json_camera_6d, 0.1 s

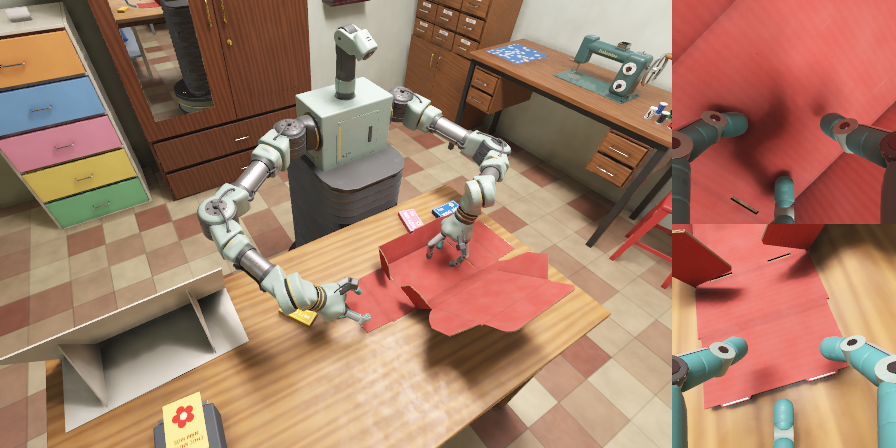R 53 223 954, 64 30 71, -13 95 -28, 66, tips 0 -41 146, 36 21 147, -35 20 147. L 326 94 1107, -25 74 62, -91 3 -41, 67, tips 0 41 146, 36 -21 146, -36 -21 146. Base. Camera 876, 1 -70 -71
{"right": {"position": [0.053, 0.223, 0.954], "rotation": [0.759, -0.085, -0.645, -0.130, 0.952, -0.278], "gripper": 0.066, "thumb": [0.000, -0.041, 0.146], "index": [0.036, 0.021, 0.147], "middle": [-0.035, 0.020, 0.147]}, "left": {"position": [0.326, 0.094, 1.107], "rotation": [0.322, 0.673, -0.666, -0.912, 0.031, -0.409], "gripper": 0.067, "thumb": [0.000, 0.041, 0.146], "index": [0.036, -0.021, 0.146], "middle": [-0.036, -0.021, 0.146]}, "base": [0.000, 0.000, 0.000]}

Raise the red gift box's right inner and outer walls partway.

{"right": {"position": [0.054, 0.224, 0.956], "rotation": [0.774, -0.112, -0.623, -0.101, 0.950, -0.296], "gripper": 0.066, "thumb": [0.000, -0.042, 0.147], "index": [0.036, 0.020, 0.146], "middle": [-0.035, 0.021, 0.146]}, "left": {"position": [0.325, 0.103, 1.119], "rotation": [0.319, 0.676, -0.664, -0.909, 0.022, -0.415], "gripper": 0.078, "thumb": [0.000, 0.042, 0.146], "index": [0.037, -0.024, 0.148], "middle": [-0.043, -0.032, 0.148]}, "base": [0.000, 0.000, 0.000]}
